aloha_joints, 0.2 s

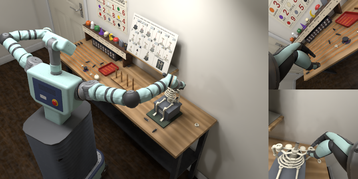R joints 90 121 -93 88 118 -46 47, 440 -648 247, 26 23 -94, 73 -69 3, 5, tips 12 27 105, 13 51 105, 6 38 55. L joints 80 105 -75 117 99 -51 42, 488 374 191, 0 0 -100, -98 18 0, 12, tips 12 -22 105, 13 -57 105, 6 -36 63. Torso joints 214. Base. Camera -793 -1002 1409, 64 35 -68, 49 -87 1
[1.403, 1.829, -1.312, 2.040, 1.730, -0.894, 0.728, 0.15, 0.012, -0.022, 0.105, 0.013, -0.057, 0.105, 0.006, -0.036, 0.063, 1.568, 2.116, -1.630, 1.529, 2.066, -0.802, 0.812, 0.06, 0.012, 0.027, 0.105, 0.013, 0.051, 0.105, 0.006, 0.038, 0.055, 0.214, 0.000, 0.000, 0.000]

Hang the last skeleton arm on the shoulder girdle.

[1.403, 1.829, -1.312, 2.039, 1.730, -0.894, 0.728, 0.14, 0.012, -0.022, 0.105, 0.013, -0.057, 0.105, 0.005, -0.036, 0.062, 1.562, 2.116, -1.640, 1.532, 2.064, -0.782, 0.806, 0.00, 0.013, 0.033, 0.103, 0.014, 0.046, 0.103, 0.006, 0.038, 0.054, 0.214, 0.000, 0.000, 0.000]
